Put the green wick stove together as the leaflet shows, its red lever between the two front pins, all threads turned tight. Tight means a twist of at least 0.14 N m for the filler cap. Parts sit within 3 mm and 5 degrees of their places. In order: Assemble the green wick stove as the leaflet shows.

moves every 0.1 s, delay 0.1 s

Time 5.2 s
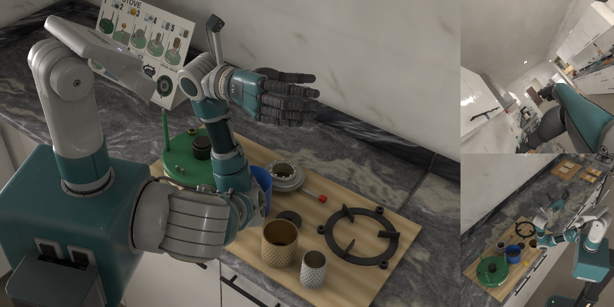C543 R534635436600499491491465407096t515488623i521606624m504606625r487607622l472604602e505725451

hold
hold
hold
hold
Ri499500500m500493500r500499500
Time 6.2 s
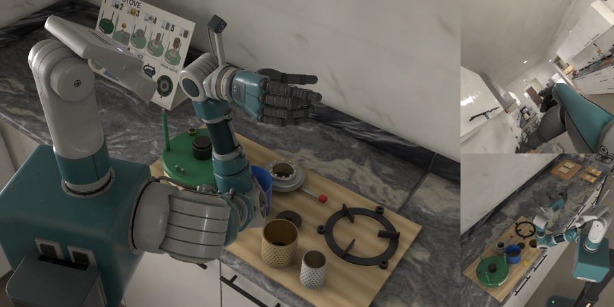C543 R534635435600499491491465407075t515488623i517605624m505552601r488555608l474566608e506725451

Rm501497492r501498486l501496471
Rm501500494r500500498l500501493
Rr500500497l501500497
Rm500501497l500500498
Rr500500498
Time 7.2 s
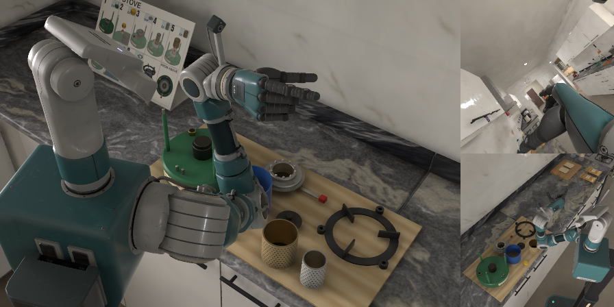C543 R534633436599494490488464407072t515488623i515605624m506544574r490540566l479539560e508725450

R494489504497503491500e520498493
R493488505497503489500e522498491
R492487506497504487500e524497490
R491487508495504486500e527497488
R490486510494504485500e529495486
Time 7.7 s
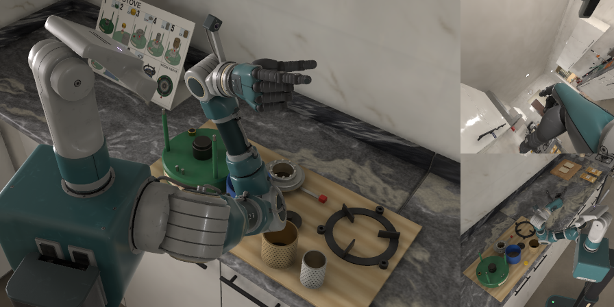C543 R531627438596475485476463410072t515488623i515605624m506544574r490540566l479539560e520724446

R489487512494505483500e532493483
R488487514493505482500e534492481
R488488516492505481500e535490479
R488490518491505480500e536488476
R489492520490506479500e537486473
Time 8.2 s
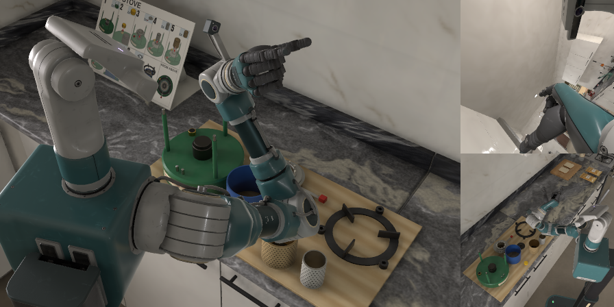C543 R526620446582446482457463418072t515488623i515605624m506544574r490540566l479539560e537719436

R491494522488506479500e537484470
R492497524486507478500e536481467
R493501526485507478500e536478464
R492506532481508476500e534476461
R484516543473509472500e530477457
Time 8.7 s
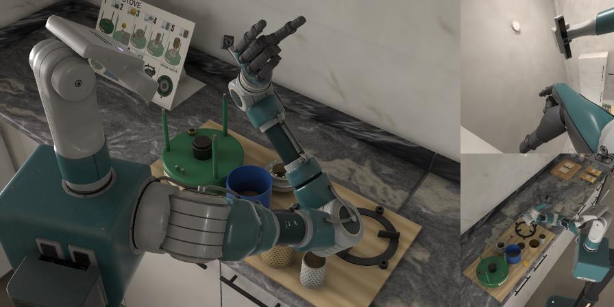C543 R521617459553416490434467432072t515488623i515605624m506544574r490540566l479539560e555708420

R472532555464509469500e524482456
R463549561459509469500e517488461
R462564559457509471500e511492466
R466577555457509473500e509493469
R475585548457510476500e507493472
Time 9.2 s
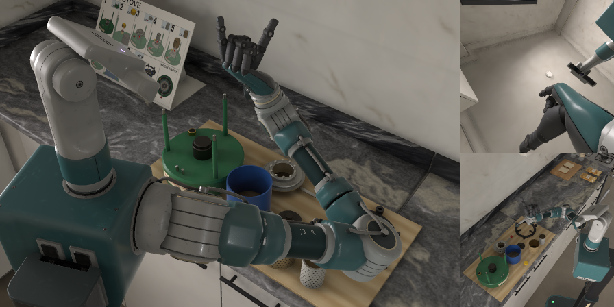C543 R507636486511409539412473462072t515488623i515605624m506544574r490540566l479539560e562703405

R486587543458510480500e505494477
R497582539459510485500e503496484
R505572537460510493500
R509561535461510500500
R509552531462509505500
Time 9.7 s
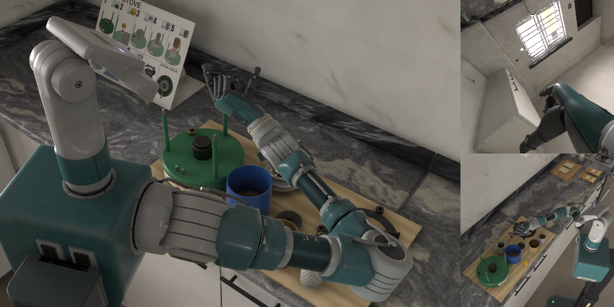C543 R502683513502462593401485496072t515488623i515605624m506544574r490540566l479539560e563703396

R507549525462507508500
R502548517463505510500
R497547509463504510500e494509512
R493545502464502508500e494509512
R491540495466499506500e494506513
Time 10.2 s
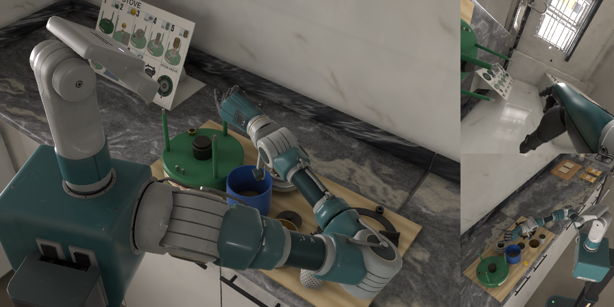C543 R506708523512521597404477517072t515488623i515605624m506544574r490540566l479539560e561708401

R490532490468497504500e496502514
R490525486470496502500e497499516
R491519484472495500500e498497517
R493512482474493499500e499495517
R493506479476491498500e499493517
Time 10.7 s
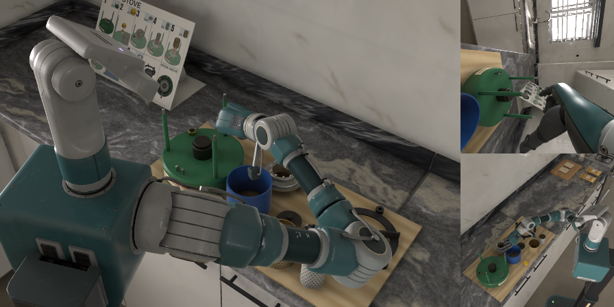C543 R502726517506570571404483524072t515488623i515605624m506544574r490540566l479539560e558709408

R494501477477490498500e499493517
R495497475479489497500e499492516
R496495475481488497500e499492515
R496492475482488497500e499492514
R498490475483489498500e499493514
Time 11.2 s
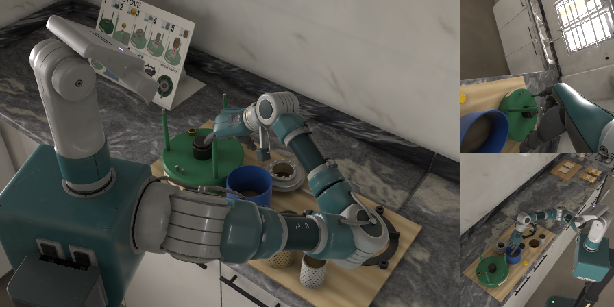C543 R499728503499593537400495509072t515488623i515605624m506544574r490540566l479539560e558705417

R500489476485489498500e499493512
R501488477487489498500e499493511
R501487479488489497500e499493510
R501488481490490497500e499494509
R502489484491491498500e499494508
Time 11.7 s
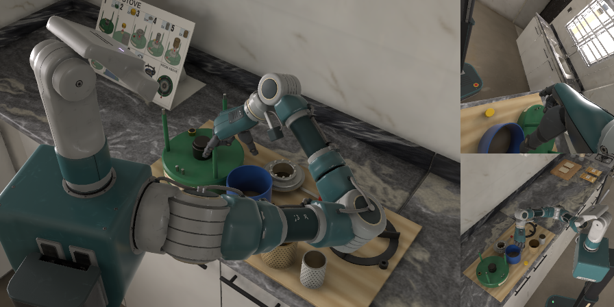C543 R500723492497599515400499491072t515488623i515605624m506544574r490540566l479539560e557702422

R503490485492492498500e499495507
R503491487493493498500
R501492490495494499500
R501493492496496499500
R500495494497497499500
